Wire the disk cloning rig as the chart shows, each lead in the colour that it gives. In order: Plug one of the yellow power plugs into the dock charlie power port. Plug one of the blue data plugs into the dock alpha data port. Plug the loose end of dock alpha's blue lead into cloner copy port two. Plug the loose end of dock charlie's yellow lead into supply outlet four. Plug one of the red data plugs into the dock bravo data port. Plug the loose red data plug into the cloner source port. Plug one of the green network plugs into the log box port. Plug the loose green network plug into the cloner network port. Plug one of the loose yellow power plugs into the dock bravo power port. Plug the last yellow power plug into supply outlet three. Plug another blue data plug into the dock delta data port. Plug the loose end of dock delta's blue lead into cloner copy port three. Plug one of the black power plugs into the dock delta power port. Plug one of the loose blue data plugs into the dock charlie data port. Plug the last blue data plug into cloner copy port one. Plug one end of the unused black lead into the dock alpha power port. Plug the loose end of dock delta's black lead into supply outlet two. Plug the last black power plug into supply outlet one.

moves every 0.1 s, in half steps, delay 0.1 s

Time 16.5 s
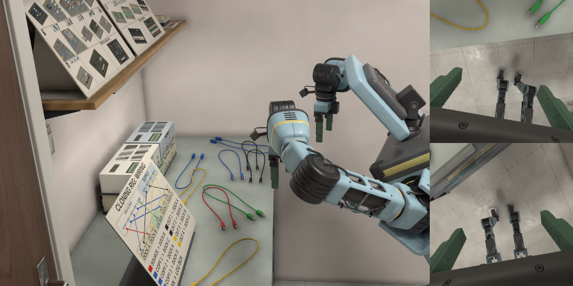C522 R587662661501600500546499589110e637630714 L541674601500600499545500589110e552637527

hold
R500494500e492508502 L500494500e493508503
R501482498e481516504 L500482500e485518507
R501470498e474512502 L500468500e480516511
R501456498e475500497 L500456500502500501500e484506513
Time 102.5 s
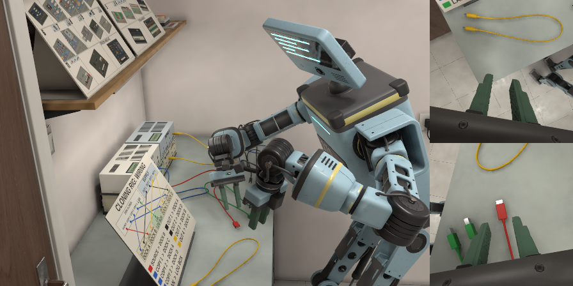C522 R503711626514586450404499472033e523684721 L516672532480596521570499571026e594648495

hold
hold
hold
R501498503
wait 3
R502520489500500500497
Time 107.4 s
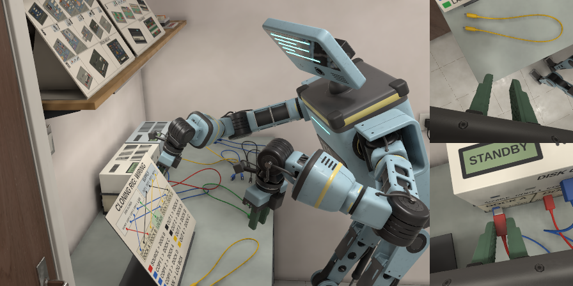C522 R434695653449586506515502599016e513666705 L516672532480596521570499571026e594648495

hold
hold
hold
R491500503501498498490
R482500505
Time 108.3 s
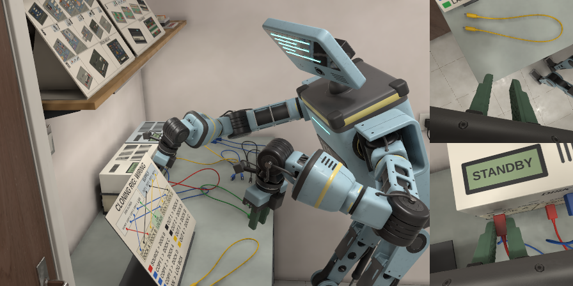C522 R430695654450587506514502599016e512663702 L517672532480596521570499571026e594648495

R475500505
R475502505
R478502504
hold
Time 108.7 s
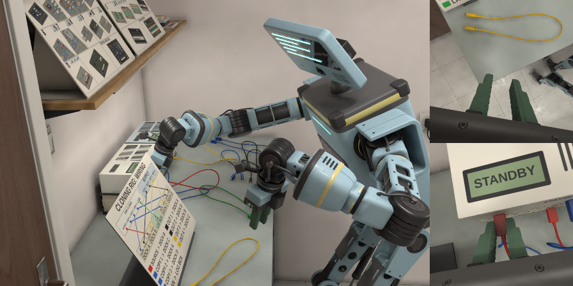C522 R429695654452587506515501599016e512662700 L517671532479596521570499571026e594648495

hold
R482502505e498492506 L493502500498500499500
R491502503
R499502502
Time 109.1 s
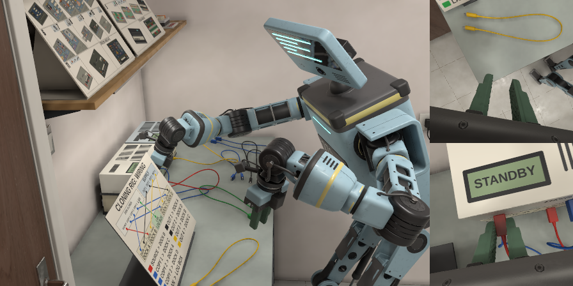C522 R429695654452587506515501599016e512661700 L517671532479596521570500571026e594648495

R504502501
R506500499
hold
R506500499
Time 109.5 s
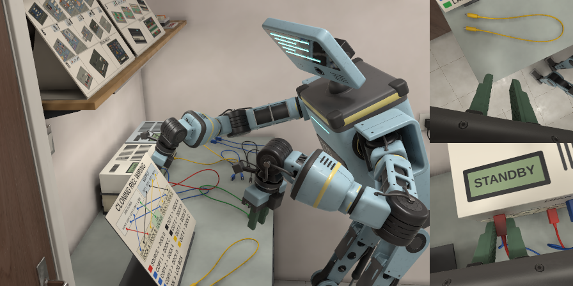C522 R429695654449586506514502599016e512662702 L516672532480596520570499571026e594648495

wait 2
R496500502
R489500502
R488500504
hold
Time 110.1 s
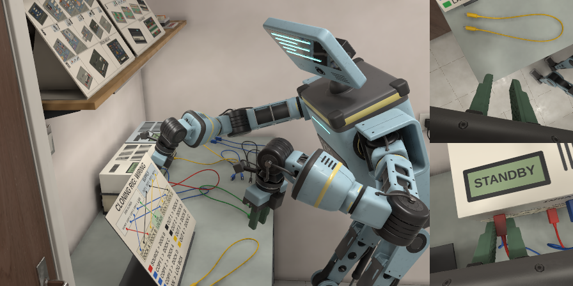C522 R429695654451587506514502599016e512661701 L517671532480596520570500571026e594648495

R493500503
R496500502501500503517
R497500501
hold
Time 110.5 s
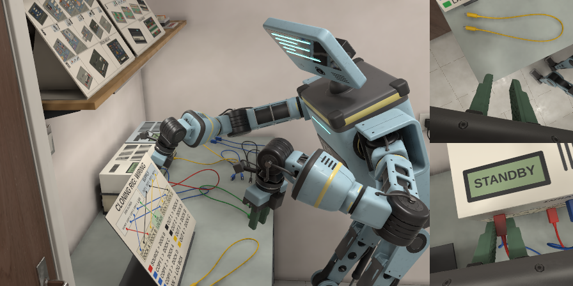C522 R428695654450587506515502599024e512662701 L516672532480596520570500571026e594648495

hold
R503498499 L502502504
R513482499 L505510528502502501500
R523464501500498500500 L508518556502506501500
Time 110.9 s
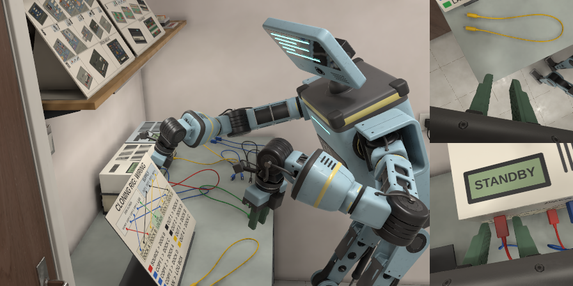C522 R428695654450586506514501599033e512662702 L516672533480596521570500571026e594648495

R542450517501492496500 L507526582500508500500
R557450537502484494500 L502534596500510500500
R566458555503478492500 L492538601502510501500
R570468567504474491500 L482536601502510501500
